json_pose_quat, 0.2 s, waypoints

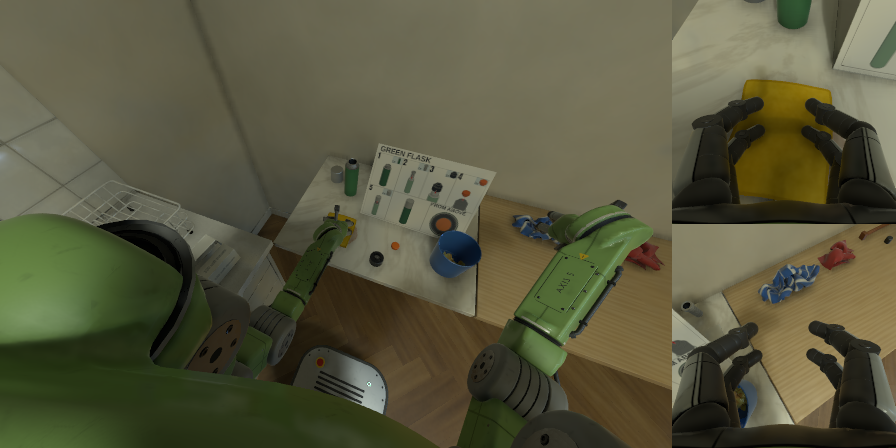R 608 -429 292, 60 -37 -71, -53 -85 0, 56, tips 18 -36 147, 18 36 146, -18 35 146, -18 -35 146. L 608 202 28, 70 11 -70, 15 -99 0, 45, tips 18 31 147, 18 -31 146, -18 -31 146, -18 30 146. Base. Camera 102 24 795, 54 20 -82, 35 -94 0
{"right": {"position": [0.608, -0.429, 0.292], "rotation": [0.105, 0.888, -0.256, 0.367], "gripper": 0.056, "thumb": [0.018, -0.036, 0.147], "index": [0.018, 0.036, 0.146], "middle": [-0.018, 0.035, 0.146], "ring": [-0.018, -0.035, 0.146]}, "left": {"position": [0.608, 0.202, 0.028], "rotation": [0.031, -0.920, -0.069, -0.385], "gripper": 0.045, "thumb": [0.018, 0.031, 0.147], "index": [0.018, -0.031, 0.146], "middle": [-0.018, -0.031, 0.146], "ring": [-0.018, 0.030, 0.146]}, "base": [0.000, 0.000, 0.000]}

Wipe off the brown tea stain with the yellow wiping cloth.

{"right": {"position": [0.606, -0.429, 0.294], "rotation": [0.104, 0.887, -0.258, 0.368], "gripper": 0.055, "thumb": [0.018, -0.036, 0.146], "index": [0.018, 0.036, 0.147], "middle": [-0.018, 0.036, 0.147], "ring": [-0.018, -0.036, 0.147]}, "left": {"position": [0.575, 0.170, 0.024], "rotation": [0.029, -0.921, -0.068, -0.382], "index": [0.018, -0.031, 0.147], "ring": [-0.018, 0.033, 0.147]}}
